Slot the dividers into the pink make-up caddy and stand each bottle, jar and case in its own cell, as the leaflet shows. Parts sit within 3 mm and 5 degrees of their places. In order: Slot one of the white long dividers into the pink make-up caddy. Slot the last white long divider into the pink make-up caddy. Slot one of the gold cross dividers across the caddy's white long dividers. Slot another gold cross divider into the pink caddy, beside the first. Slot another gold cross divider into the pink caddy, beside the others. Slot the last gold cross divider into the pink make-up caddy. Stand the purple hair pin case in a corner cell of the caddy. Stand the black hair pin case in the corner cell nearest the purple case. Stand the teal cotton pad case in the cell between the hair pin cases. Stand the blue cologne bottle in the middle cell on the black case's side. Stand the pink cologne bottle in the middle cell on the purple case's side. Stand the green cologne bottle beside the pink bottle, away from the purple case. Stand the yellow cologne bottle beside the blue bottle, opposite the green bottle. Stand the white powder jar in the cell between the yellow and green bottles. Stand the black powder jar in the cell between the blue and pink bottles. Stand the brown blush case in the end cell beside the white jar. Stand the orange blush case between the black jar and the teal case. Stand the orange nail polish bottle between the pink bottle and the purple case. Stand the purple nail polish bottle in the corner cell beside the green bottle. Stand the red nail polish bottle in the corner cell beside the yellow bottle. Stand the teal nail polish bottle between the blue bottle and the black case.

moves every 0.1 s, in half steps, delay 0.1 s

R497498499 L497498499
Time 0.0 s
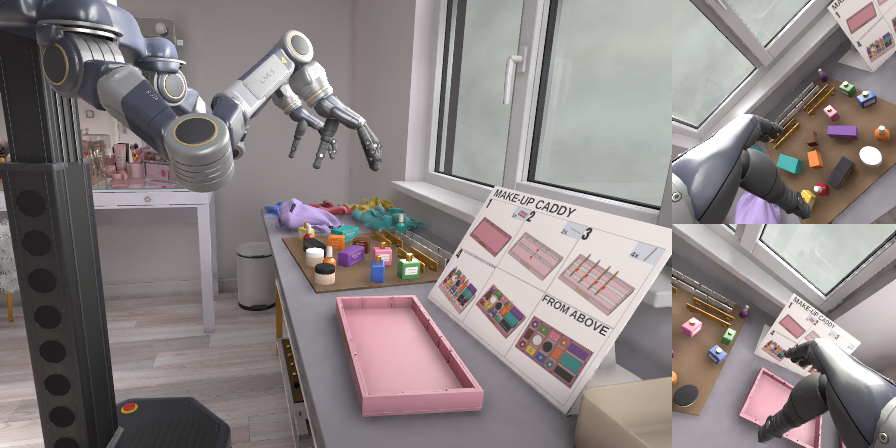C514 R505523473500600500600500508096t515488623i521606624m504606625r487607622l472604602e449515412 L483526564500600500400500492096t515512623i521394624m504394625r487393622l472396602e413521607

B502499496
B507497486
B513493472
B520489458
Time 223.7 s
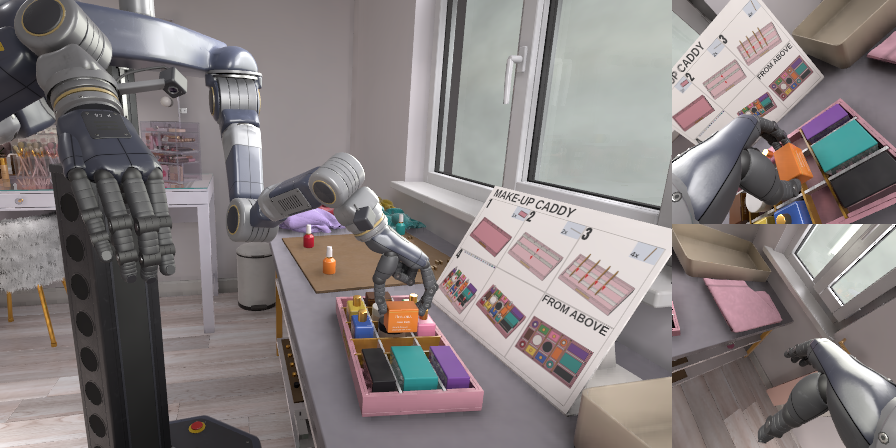C514 R450534353500600500568500427096t515488623i521606624m504606625r487607622l472604602e367522352 L529576414500600500401500489046t515485624i524424625m506424625r489457556l478458551e457554469

hold
L500508500502500499500
L502522499504498498500
L500538500
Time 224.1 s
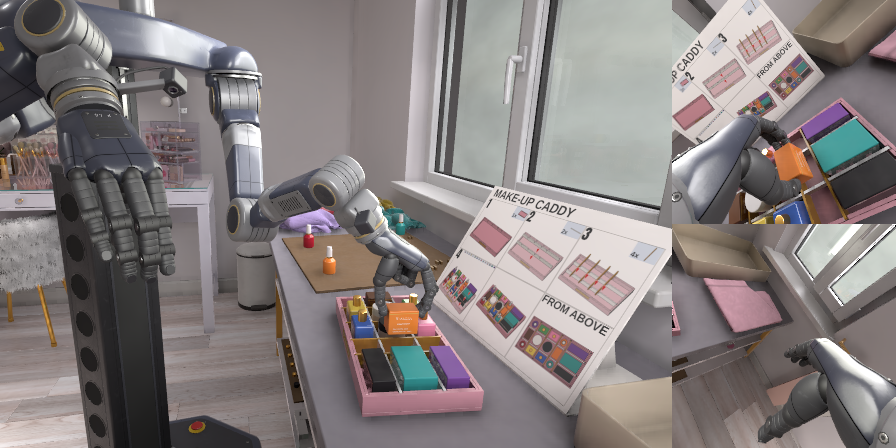C514 R450534353500600500568500427096t515488623i521606624m504606625r487607622l472604602e367522352 L529577414500600501401500489046t515485624i524424625m506424625r489457556l478458551e457554469

L498550501503498501500
L500546500t502490499
L501536502
L499522503
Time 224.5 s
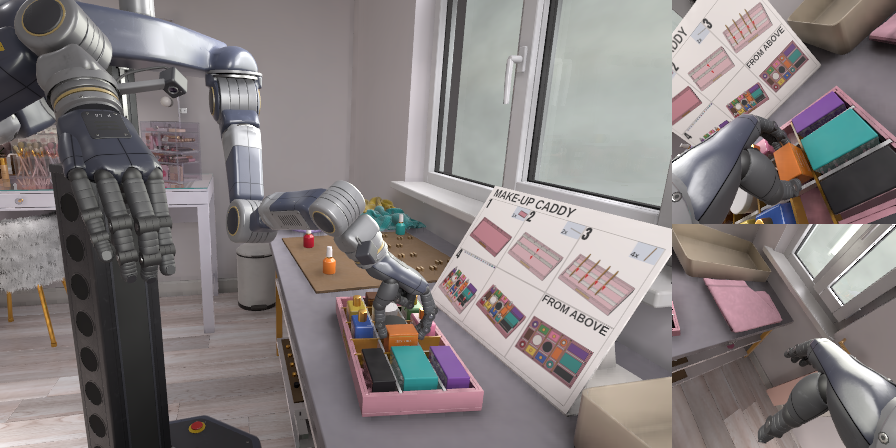C514 R450534352500600500568500427096t515488623i521606624m504606625r487607622l472604602e367522352 L530587413500600503401500488046t515485624i524424625m506424625r489457556l478458551e457555470

L497510504
hold
hold
hold
hold
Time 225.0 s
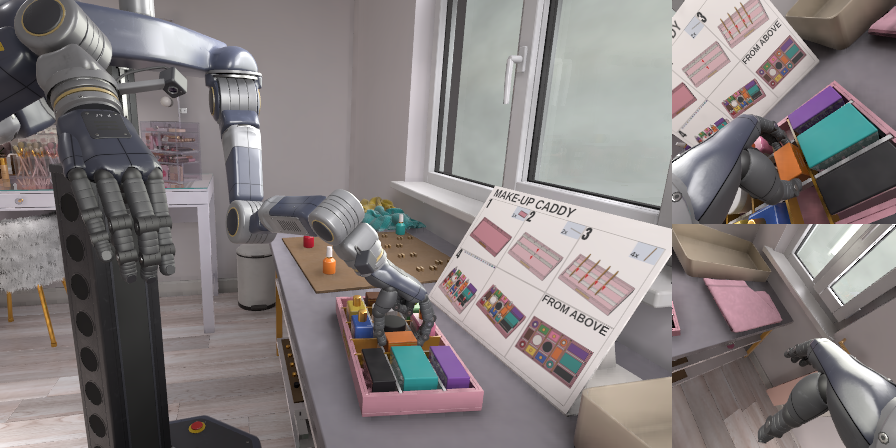C514 R450534352500600500568500427096t515488623i521606624m504606625r487607622l472604602e367522352 L529590414500600503401500488046t516485624i524424625m506424625r489457556l478458551e456555471

hold
Lt500494500i500503500m500503500
Lt499500500i500501500m500501500
Lt500501500i500498500m500498500
Lt500502500i500497500m500497500
Lt500503500i500496500m500496500
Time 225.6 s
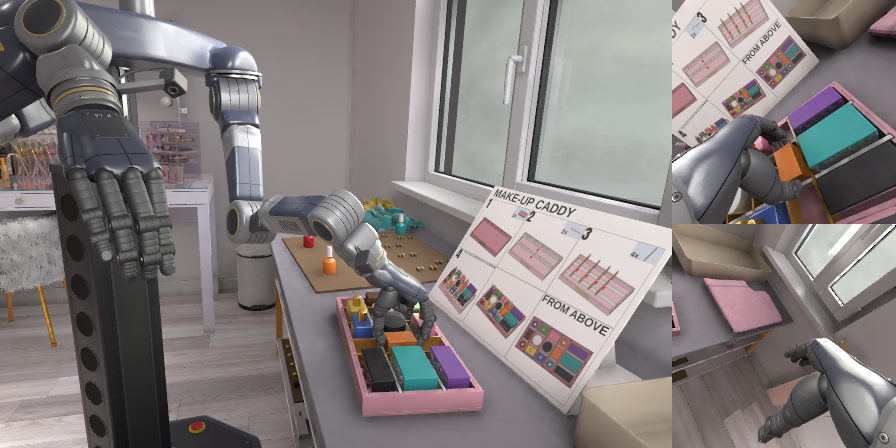C514 R450534352500600500568500427096t515488623i521606624m504606625r487607622l472604602e367522352 L529590414500600503401500488050t515487625i524422625m507422626r489457556l478458551e456555471

Lt500504500i500496500m500497500
Lt500501500m500497500r500502504l501502502
L501500502r500501503l500501503
L501494502r500502507l501502505
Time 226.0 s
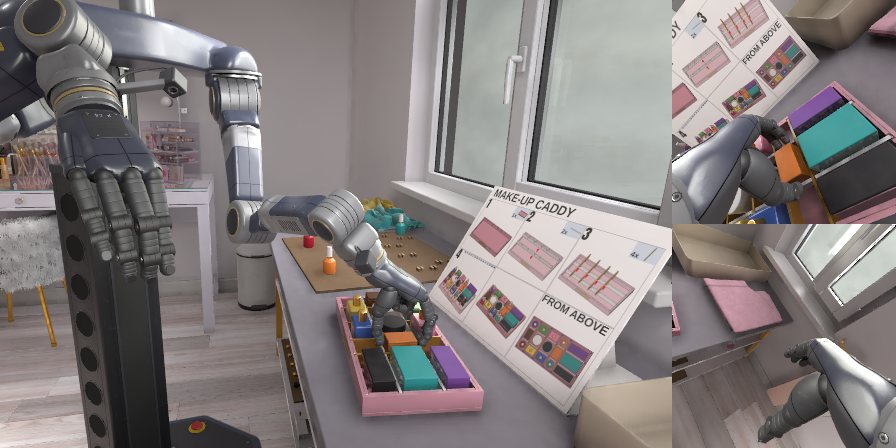C514 R450534353500600500568500427096t515488623i521606624m504606625r487607622l472604602e367522352 L529590414500600503401500488056t515490625i524419625m507419626r490459559l478460553e456555471

L499482503m500499500l500500504
L496466506r500500504
L494452514500504500500r500500502l500500502
L488448535500508500500r500500502
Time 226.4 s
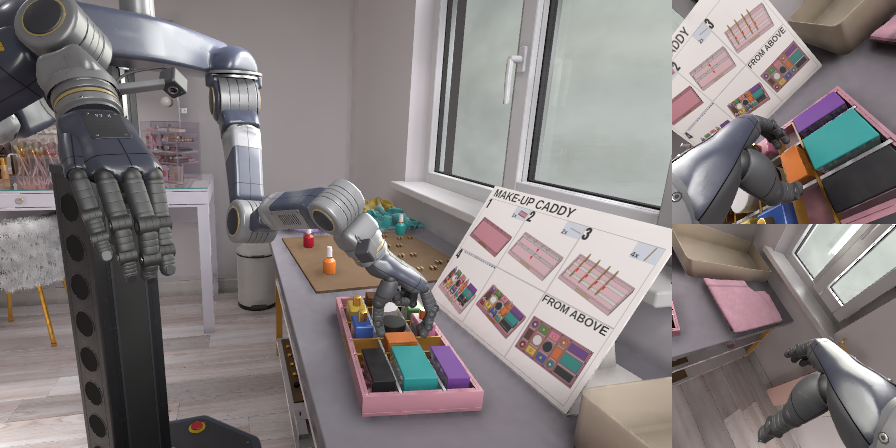C514 R450534352500600500568500427096t515488623i521606624m504606625r487607622l472604602e367522352 L529583415500600503401500489056t515489625i524419625m507418626r490459564l478460558e456555471

L481454561498512501500
L475466589498518501500l501500501
L468482610500524500500r500500501
L463494622501528502500
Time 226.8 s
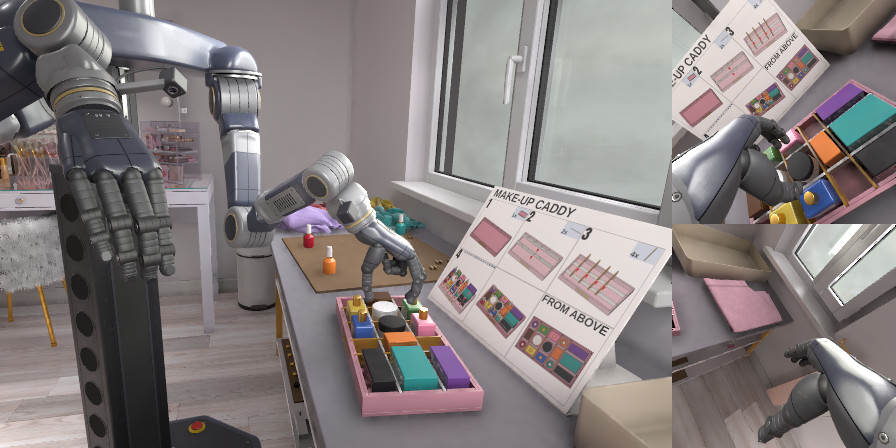C514 R450534352500600500568500427096t515488623i521606624m504606625r487607622l472604602e367522352 L525576429500600502400500500056t515489625i524419625m507418625r490459565l478460559e453560479

L461496627499528503500l500501501
L461496627498528501500
L461496627500530500500
L461496627501528502500
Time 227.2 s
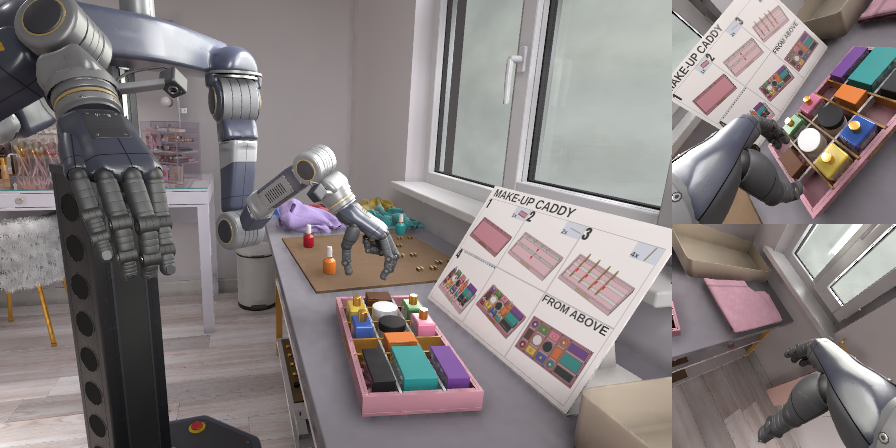C514 R450534353500600500568500427096t515488623i521606624m504606625r487607622l472604602e367522352 L516575457500600501402500522056t515489625i524419625m507418625r490460566l478461560e443567502

L461496627501528502500
L461498627498528501500
L463496626498528501500
L462496624500528500500e437482527
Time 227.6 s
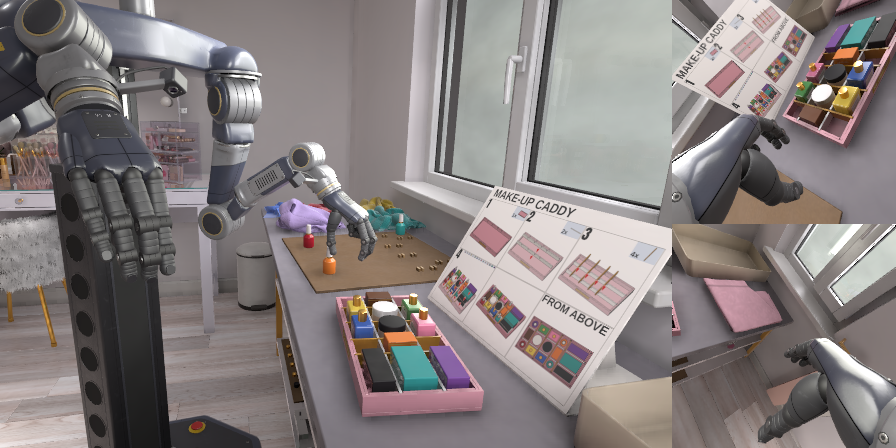C514 R450534353500600500568500427096t515488623i521606624m504606625r487607622l472604602e367522352 L507574486500600500410500543056t515489625i524419625m507418625r490460566l478461560e427566521

L460498621501528502500e455486509
L465502609499526503500
L472508590498522501500
L479510564500516500500
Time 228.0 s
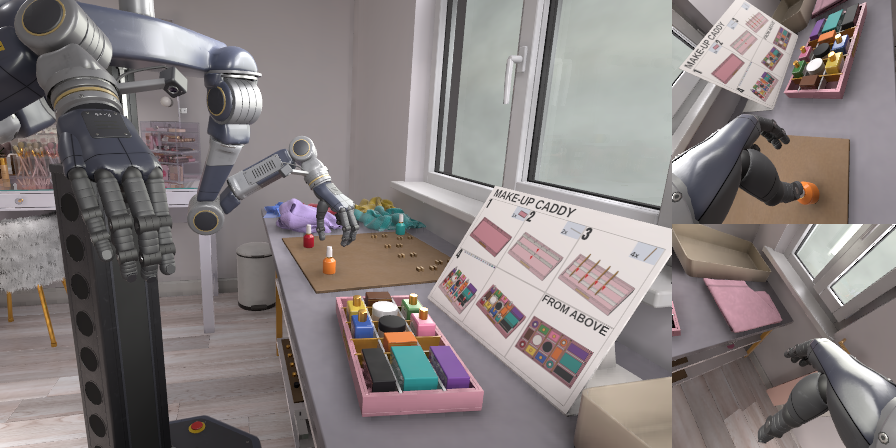C514 R450534353500600500568500427096t515488623i521606624m504606625r487607622l472604602e367522352 L500574511500600500420500560056t515489625i524419625m507418625r490460566l478461560e416563523

L488512538500510500500
L494510519
hold
hold
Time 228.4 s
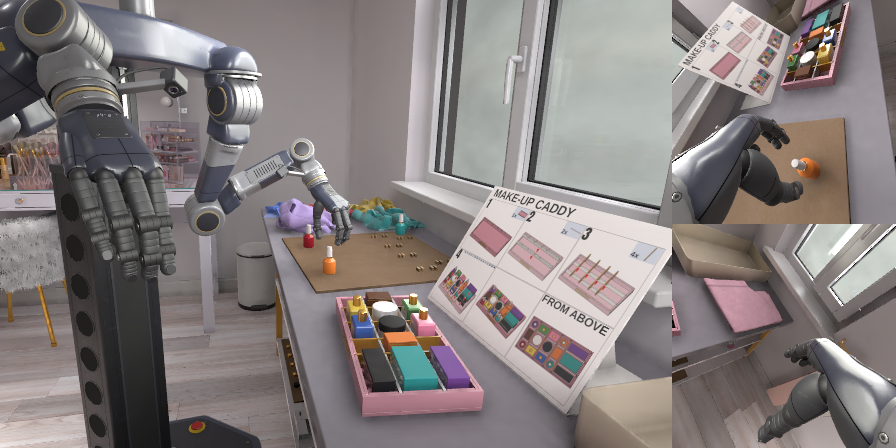C514 R451534353500600500568500427096t515488623i521606624m504606625r487607622l472604602e367522352 L497576519501600500424501565056t515489625i524419625m507418626r490460566l478461560e416563522

hold
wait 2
L499500498
hold
hold
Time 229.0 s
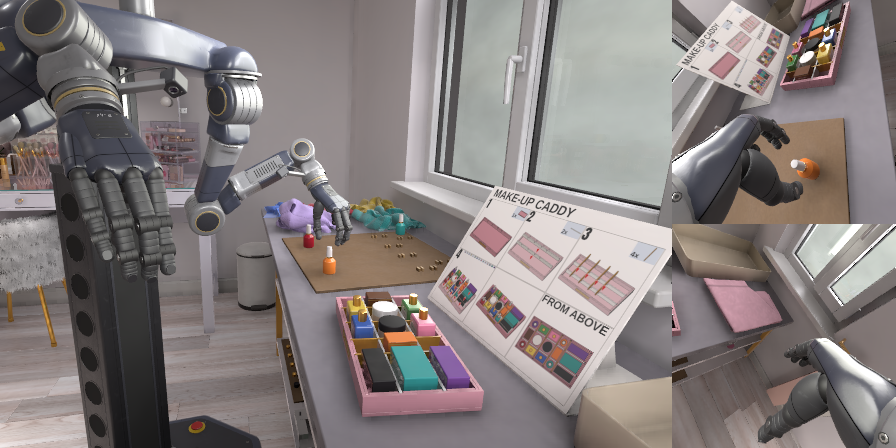C514 R451534353500600500568500427096t515488623i521606624m504606625r487607622l472604602e367522352 L498576518500600500424500565056t515489625i524419625m507418625r490460566l478461560e416563522

hold
L496510502t500492500i499509500m500509500
L496520502501502502500t500488500i499512500m500512500
L499528503t500488500i500512500m500513500
L499534503t500489500i500505500m500506500
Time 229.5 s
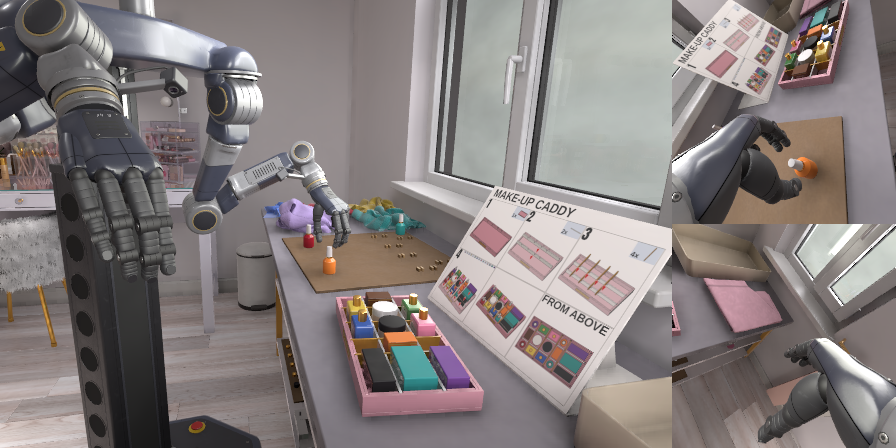C514 R451534353500600500568500427096t515488623i521606624m504606625r487607622l472604602e367522352 L497578518500600500424499565042t515483625i523426625m507426626r490460566l478461560e414562523

L497530504t500496500i500505500m500506500
L498518501t500496500i500504500
L498508501t500496499m500503499l501500499
Lt500488497i499506499m499506498r500500498l501499498
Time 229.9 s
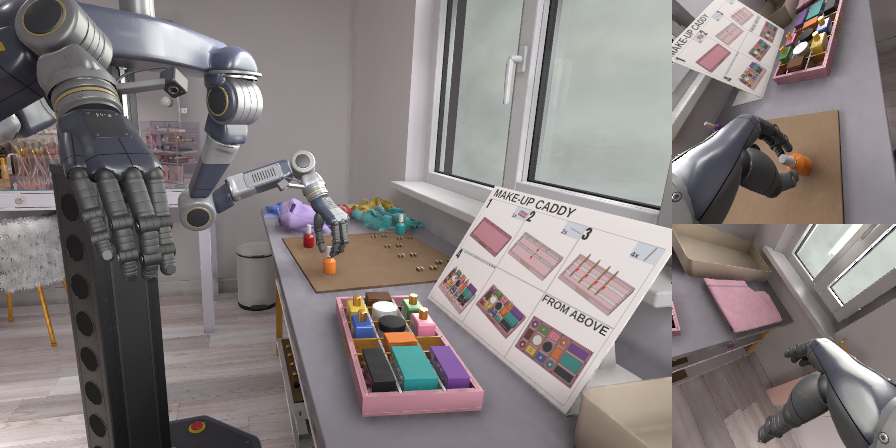C514 R451534353500600500568500427096t515488623i521606624m504606625r487607622l472604602e367522352 L497584518499600501424499565024t516474625i524434625m507434626r490460566l478461560e410560524

Lt499499500i500501500m499500500r501500500l501500500
Li500499500m500499501l500500501
Lt500501501i501503500m500502501r500500501
Lt500496500m500505500
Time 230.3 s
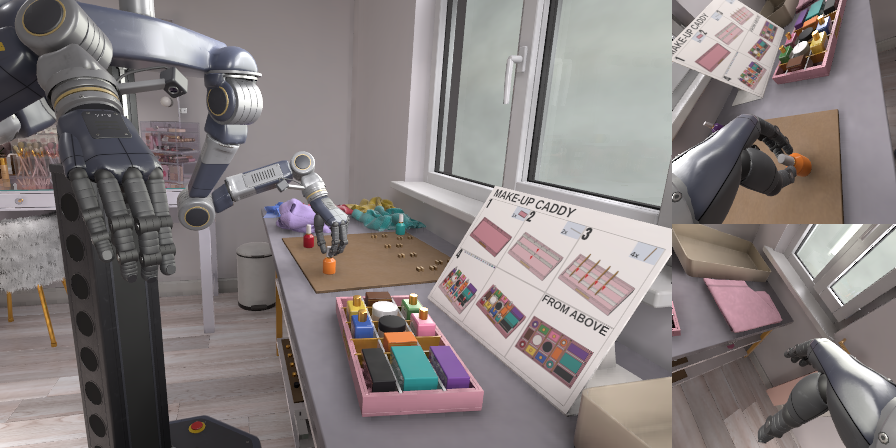C514 R451534353500600500568500427096t515488623i521606624m504606625r487607622l472604602e367522352 L497585518499600501424499565019t515470624i523436625m506436625r491460566l479461560e410560524

Lt500495500i500505500m500505500
Lt500496500i500504500m500504500
Lt501494498i499503499m500503498r500500499l500500499
Lt502486495i498505498m500507496r500500497l500500497
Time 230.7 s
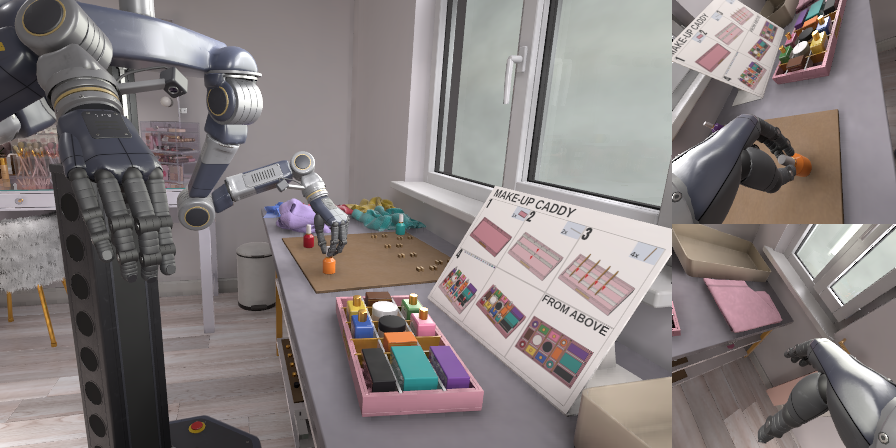C514 R451534353500600500568500427096t515488623i521606624m504606625r487607622l472604602e367522352 L497585518499600501424499565010t515466625i524442625m506441626r490460566l479461560e410560524

L501498502t502484494i498506497m500508496l501500497
L500490500t501486495m500507497r500500497l501499497
L501480497t501486495i499507498m499508497r500500497l501499497
L506468486t501485495r500500497
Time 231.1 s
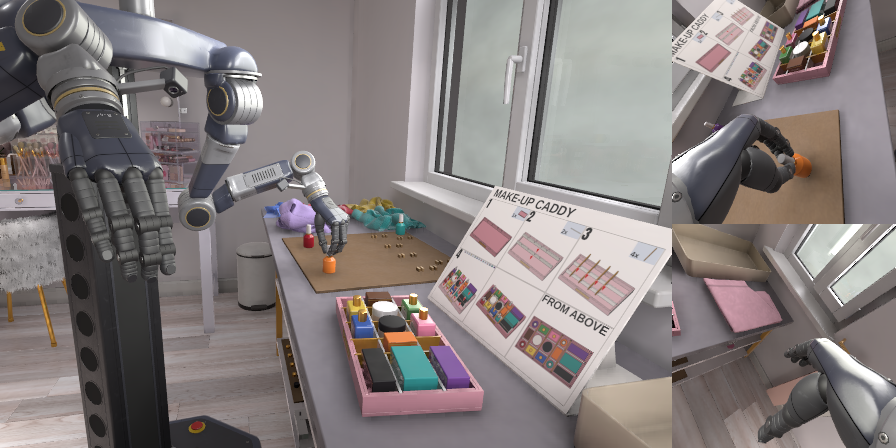C514 R451534353500600500568500427096t515488623i521606624m504606625r487607622l472604602e367522352 L497583518499600501424499565007t515463624i523442625m506441625r490460562l479460556e411561524

L515462468r500500497l500500498
L525462443497500499500
L534466420i499509497m500508496r500499497l500500498
L543474402499498498500l500499498
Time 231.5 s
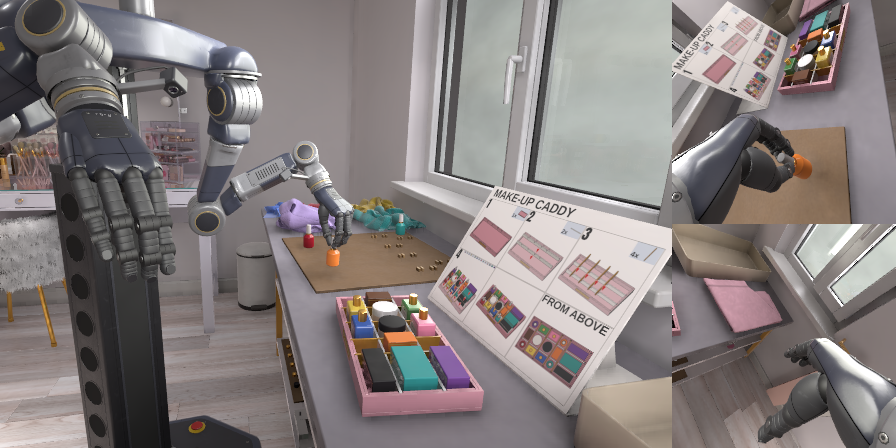C514 R451534353500600500568500427096t515488623i521606624m504606625r487607622l472604602e367522352 L501576510500600500424500565005t515462623i523442625m505442625r490460559l479460554e418564521

L547480393t502485494i498509496m500509496
L548482391t502486495i498508497m500508497r499499499l500499499
L547482389499500498500
L547482389498500496500t502487495i498507497m501507496r500499499l500499499
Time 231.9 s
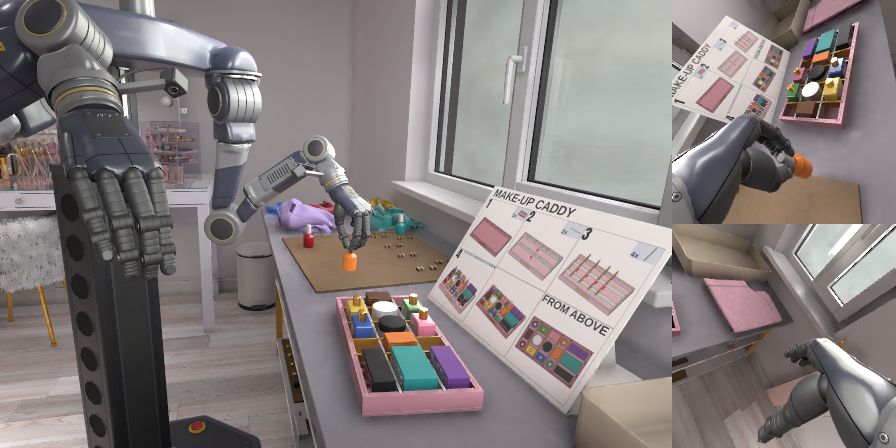C514 R451534353500600500568500427096t515488623i521606624m504606625r487607622l472604602e367522352 L511572487500600500424500565005t515462623i524443625m505443625r490459557l478459552e433568512

L548482391t501488496m501506497r500499499
L548482391499498498500t501489496m500506497
L548482391496498497500t501488496
L548482391m500507497e541474421
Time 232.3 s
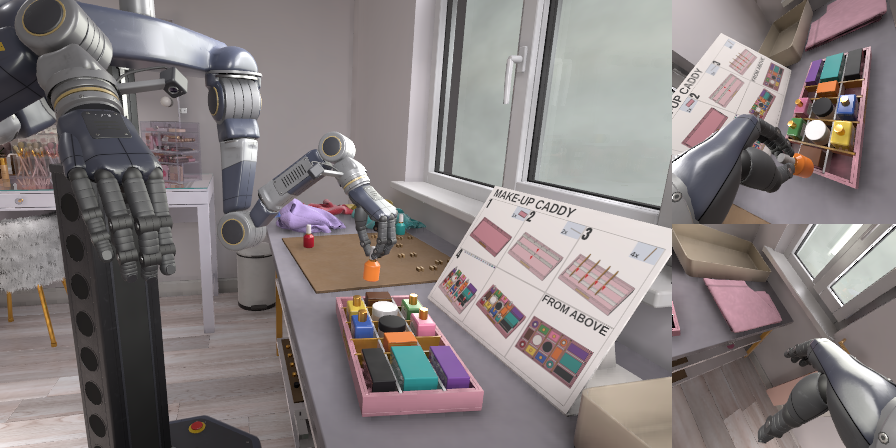C514 R451534353500600500568500427096t515488623i521606624m504606625r487607622l472604602e367522352 L522568462501600499423501564005t515463623i524443625m506442625r490458556l478458551e447566495

L548484391t502487495e538468420
L548484391499498498500
L547486393498498496500
L544496404
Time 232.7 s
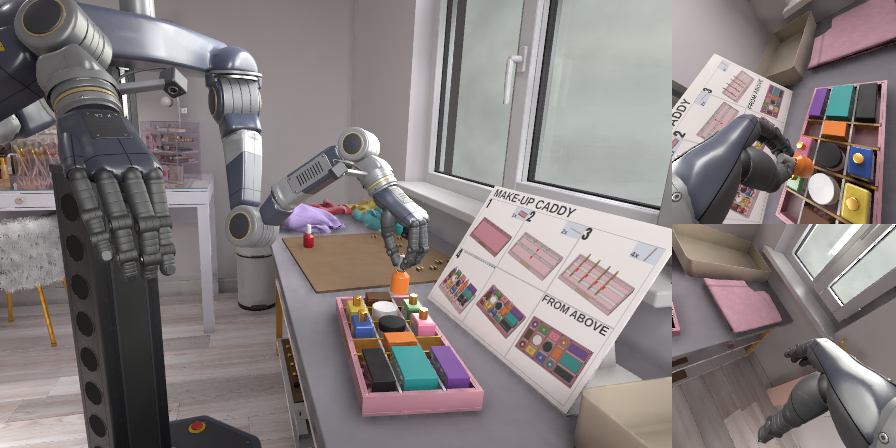C514 R450534352500600500568500427096t515488623i521606624m504606625r487607622l472604602e367522352 L533564436502600498423502563005t514463623i524443625m506442625r490457556l478458551e456559477

L537508421t502486495m499508496
L527520446i498508497
L516528470
L508528489t503485494
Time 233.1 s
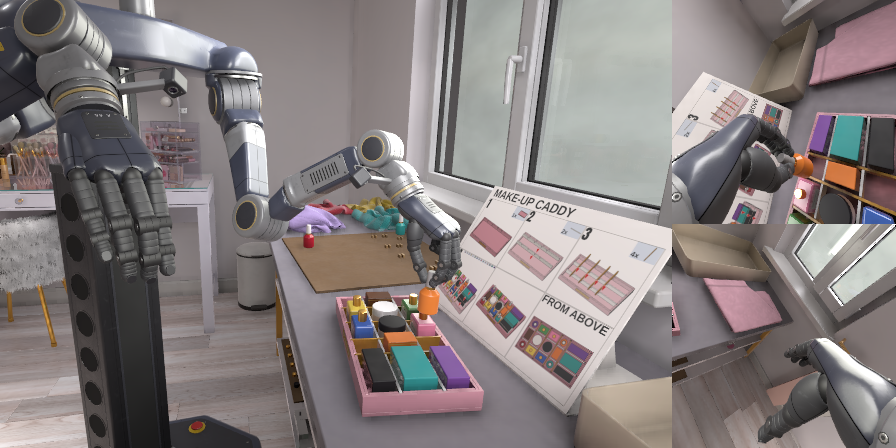C514 R451534352500600500568500427096t515488623i521606624m504606625r487607622l472604602e367522352 L542566417503600498423503563005t514463623i523443625m506443625r490457556l478458551e462552469

L502524499
L499514503
Lt503484494i499509497m500509496
L499498503499500498500t502487495i499508497m500508496
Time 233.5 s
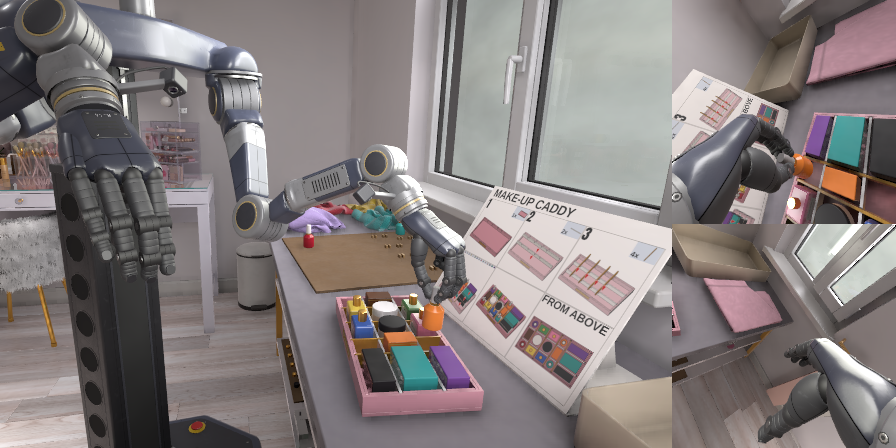C514 R450534353500600500568500427096t515488623i521606624m504606625r487607622l472604602e367522352 L542570415503600498423504563005t515462623i523442625m506443625r490457556l478458551e461553470

Lt502490497i499506498m500506497
L500500504
L498506505499500498500t502490497
L498514505498500496500
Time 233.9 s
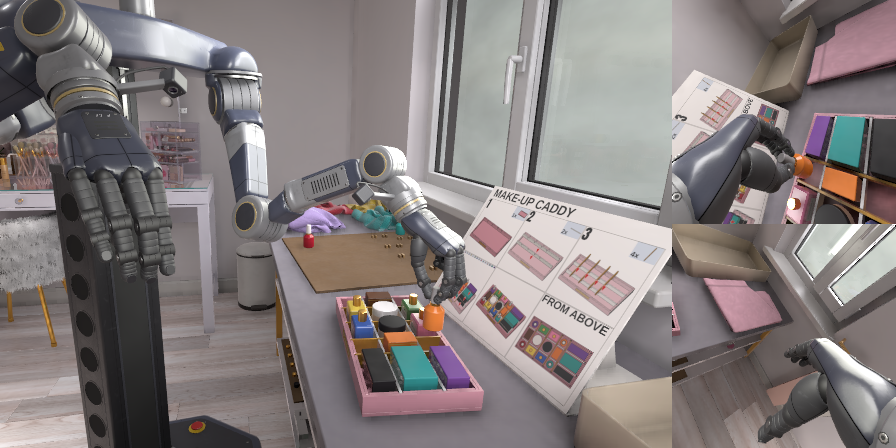C514 R450534352500600500568500427096t515488623i521606624m504606625r487607622l472604602e367522352 L542571415504600497423504563005t515463623i524443625m506443625r490457556l478458551e461553470

L497526504498500496500
L499536503498498496500
L499542503
L499540503499500498500t502487495i498507497m500507497
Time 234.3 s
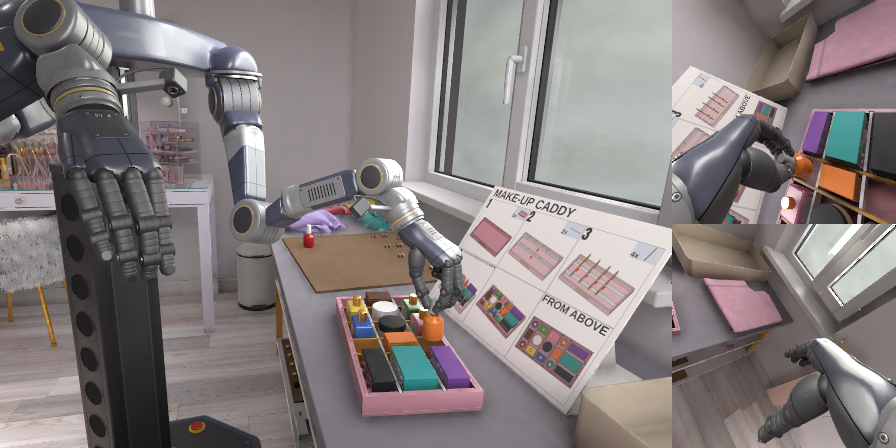C514 R450534353500600500568500427096t515488623i521606624m504606625r487607622l472604602e367522352 L542576416506600497422507563006t515463624i524443625m506443625r490457556l478458551e459556473

L499532503t502485494i498508497
L499520503
L497512504t502485494m500508496
L499506503i498509497
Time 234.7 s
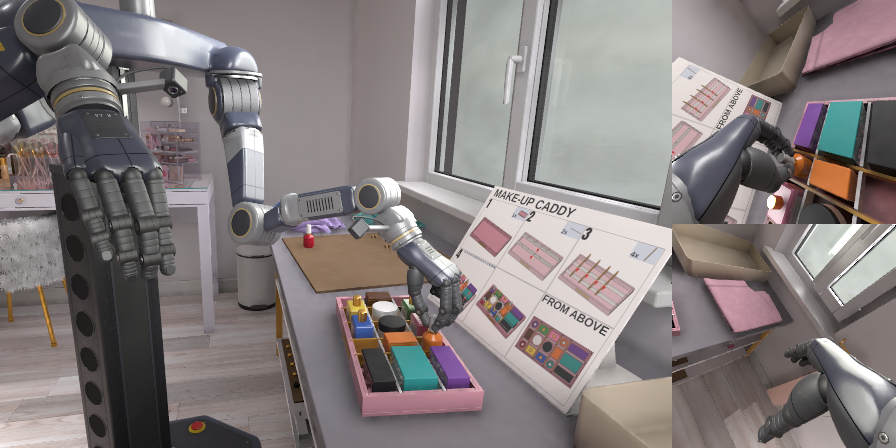C514 R450534353500600500568500427096t515488623i521606624m504606625r487607622l472604602e367522352 L542584416507600496422508563005t515462623i524443625m506443625r490457556l478458551e457558475

Lm500509496
Lt503484495
hold
hold
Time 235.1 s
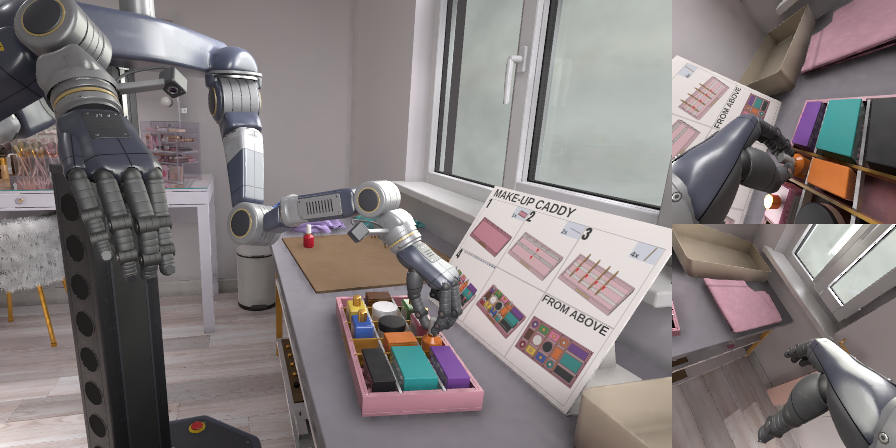C514 R450534353500600500568500427096t515488623i521606624m504606625r487607622l472604602e367522352 L542585416507600496422508563005t515463623i524443625m506443625r490457556l478458551e457558476

Lt502486495i498508497m499508496
Lt502488495i498507497m500507496
Lt502490496m500506497
L500498504
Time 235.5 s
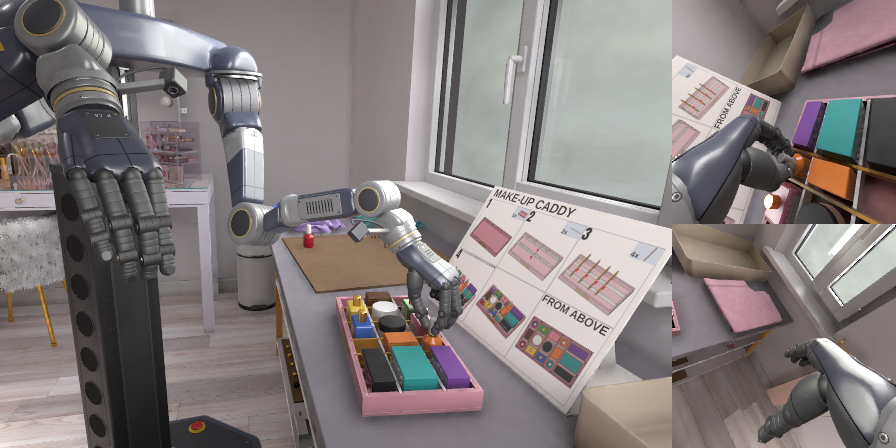C514 R450534352500600500568500427096t515488623i521606624m504606625r487607622l472604602e367522352 L542585416507600496422508563005t515463624i524443625m506443625r490457556l478458551e457558476

Lt502487496m500507497
Lt502485494i498508497m500508496
Lt502484494
Lm499508496
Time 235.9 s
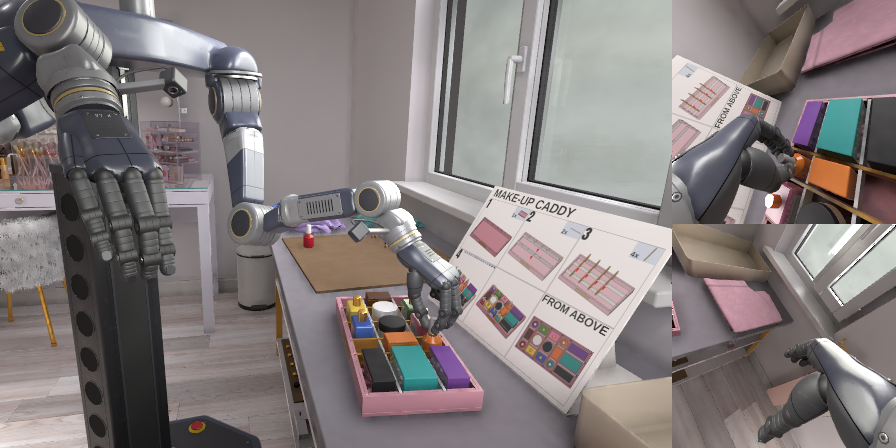C514 R450534353500600500568500427096t515488623i521606624m504606625r487607622l472604602e367522352 L542585416507600496422508563005t515463623i524443625m506443625r490457556l478458551e457558476

Lt501492498i499504499m500504498
Lt500501500i500501500m501500500
Lt500502500i500499500m500498500
Lt500503500i500497500m500497500
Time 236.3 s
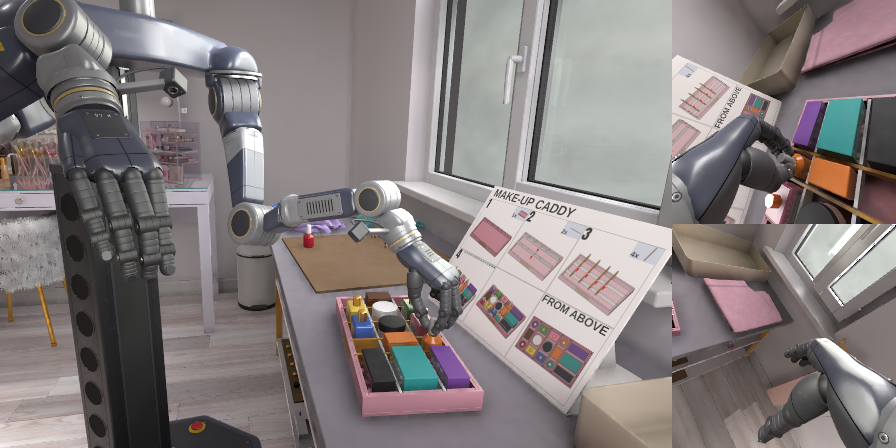C514 R450534352500600500568500427096t515488623i521606624m504606625r487607622l472604602e367522352 L542585416507600496422508563007t515464624i524442625m507442625r490457556l478458551e457558476

Lt500503500i500496500m500496500
Lt500503500
Lm500497500r500501501l500501501
Lt500502500i500498500r500503503
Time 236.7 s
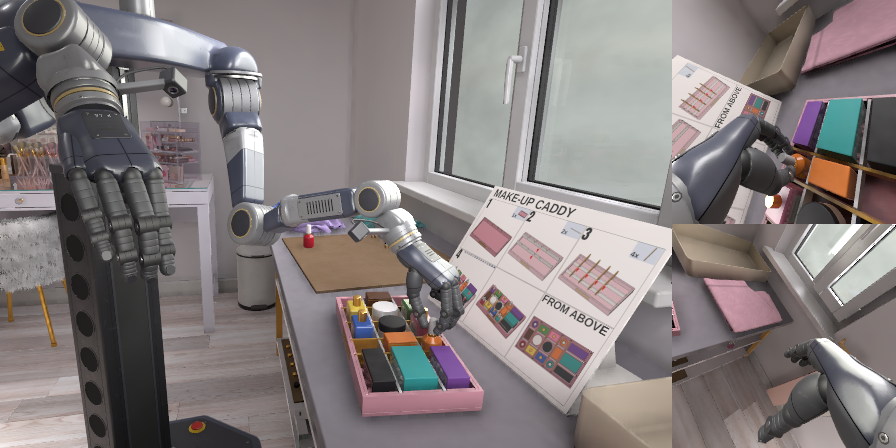C514 R450534353500600500568500427096t515488623i521606624m504606625r487607622l472604602e367522352 L542585416507600496422508563015t515468624i524438625m507438625r490458556l478458551e457558476

L499494503t500502500r500502506l501502505
L499484503t500502501m500499500l501501503
L499464503i500499500r500500503l501501505
L499444503r500500502l500501504e507486479
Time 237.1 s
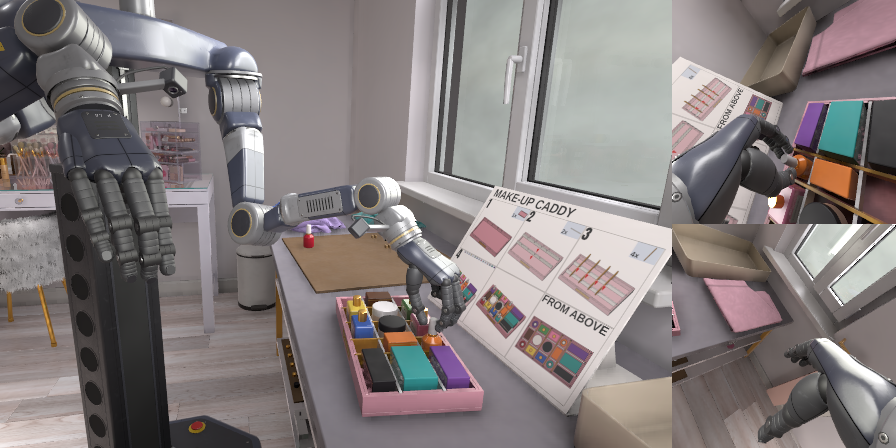C514 R450534353500600500568500427096t515488623i521606624m504606625r487607622l472604602e367522352 L542581416507600496422508563020t514470624i524436625m507436625r490460562l479460556e458557475

L500434513r500500502l500501504e509484478
L499432530500498500500r500500502l500500502
L499446556501494502500r500500502
L502464584501490502500r500500502
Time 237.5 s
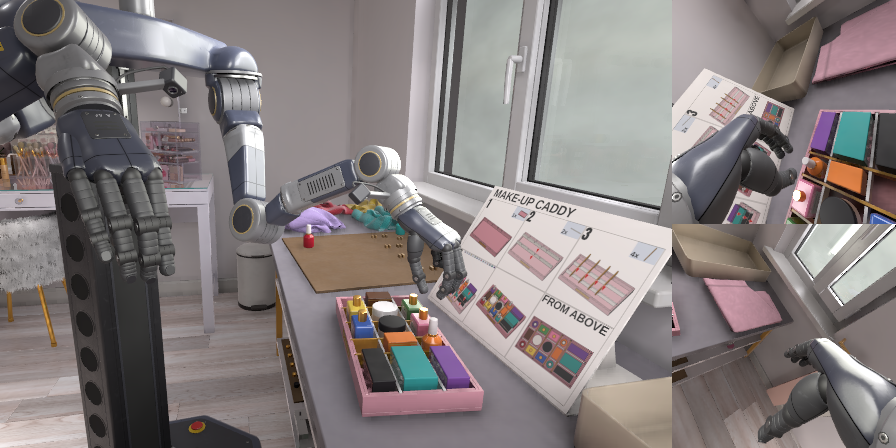C514 R450534352500600500568500427096t515488623i521606624m504606625r487607622l472604602e367522352 L542568421507600496422508562020t514470625i524436625m507436625r490460564l478461559e459555472

L505482607499488503500
L505494621500486504500
L505500630502486504500
L505500630501486502500
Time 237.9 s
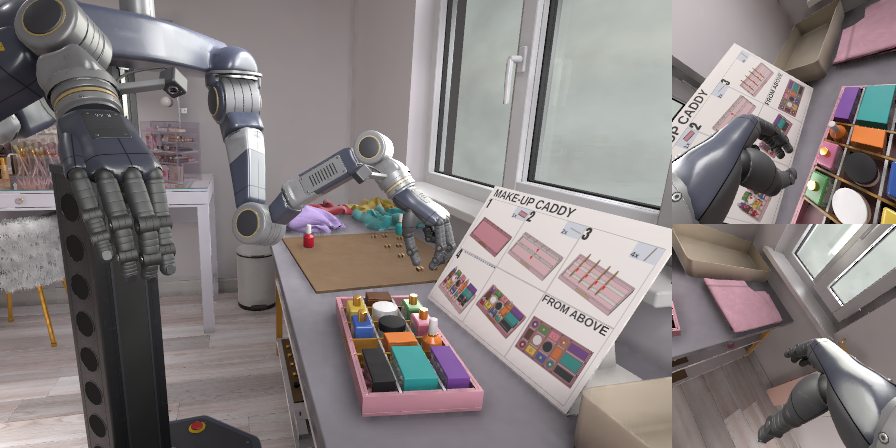C514 R450534353500600500568500427096t515488623i521606624m504606625r487607622l472604602e367522352 L544565445506600497416506553020t514470625i524436625m507436625r490460566l478461559e459558478

L505500630501486502500e503508523
L505500630502486504500
L507500626500486504500
L515502623500486504500
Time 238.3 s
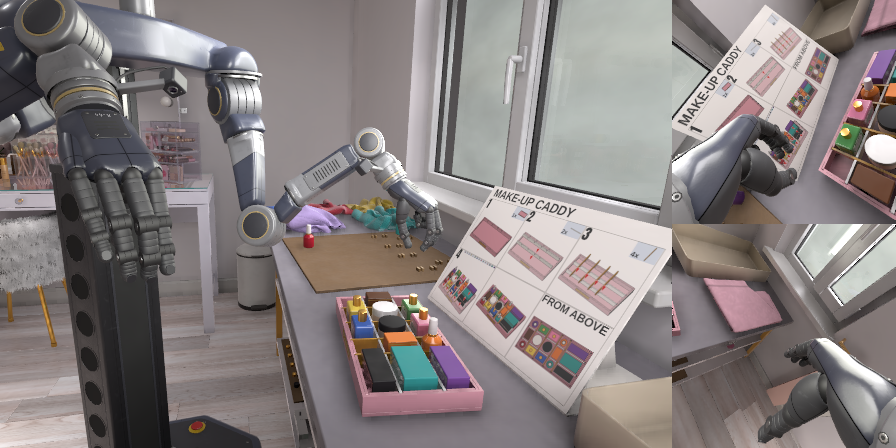C514 R450534353500600500568500427096t515488623i521606624m504606625r487607622l472604602e367522352 L545565477504600498410504543020t514470625i524436625m507436625r490460566l478461559e461561485

L529506615502484504500
L549510603501484502500
L571514592501486502500
L588518581501486502500
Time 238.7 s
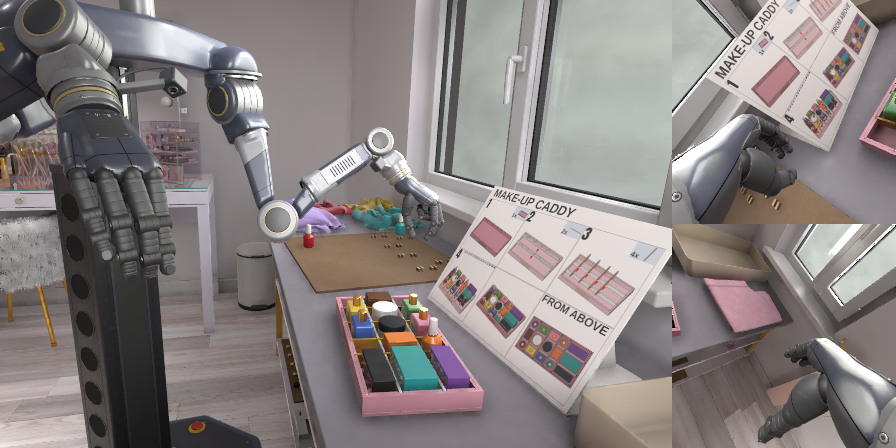C514 R450534353500600500568500427096t515488623i521606624m504606625r487607622l472604602e367522352 L556567500501600498405502532020t514470625i524436625m507436625r490460566l478461559e472557488

L598520574503486501500e579456510
L600522570503486501500
L590522562502486499500
L573522553502488499500
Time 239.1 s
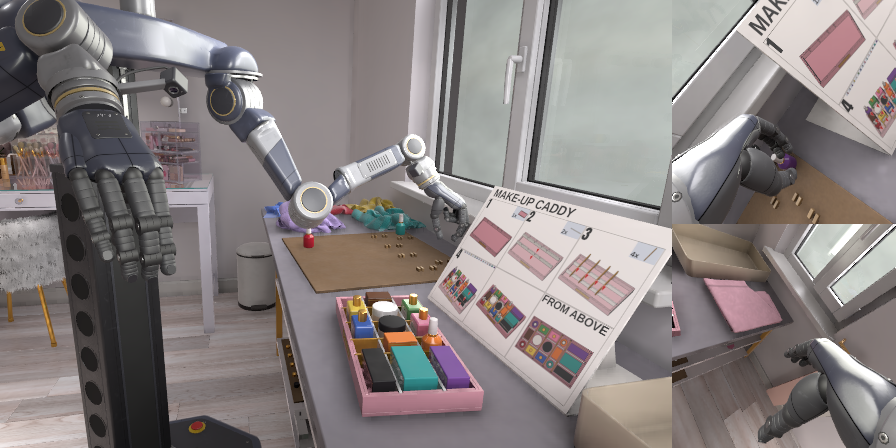C514 R451534353500600500568500427096t515488623i521606624m504606625r487607622l472604602e367522352 L575572514499600499403500523020t514470625i524436625m507436625r490460566l478461559e486549490

L552520537502492499500
L530516519
L513510507
L504504503
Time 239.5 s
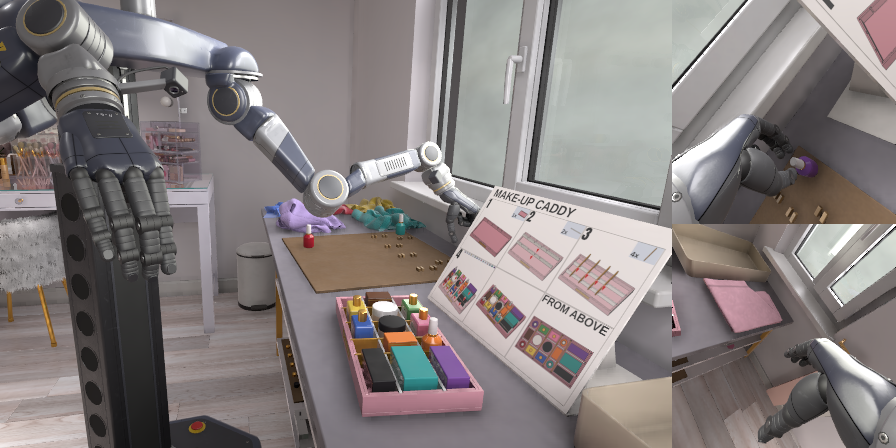C514 R451534353500600500568500427096t515488623i521606624m504606625r487607622l472604602e367522352 L585576521499600500402499519020t514470625i524436625m507436625r490460566l478461559e494543496

hold
hold
hold
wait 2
L499498498
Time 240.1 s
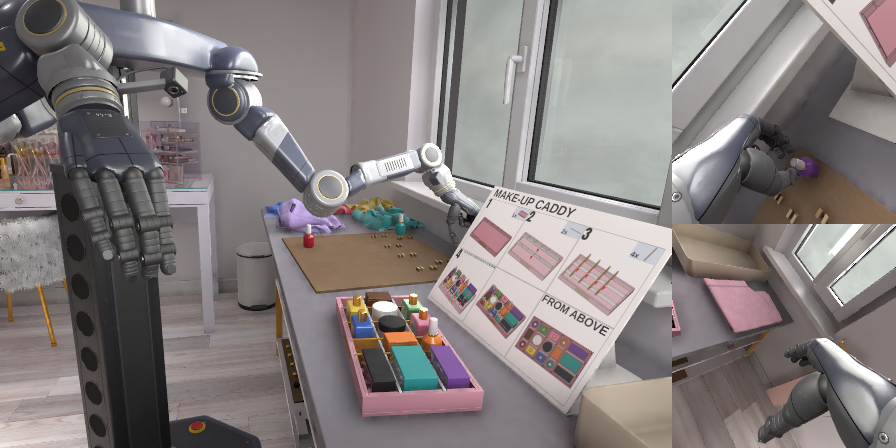C514 R451534353500600500568500427096t515488623i521606624m504606625r487607622l472604602e367522352 L586576521500600500402500519020t514470625i524436625m507436625r490460566l478461559e494544496

hold
hold
hold
L498506501500498500500
L498516501
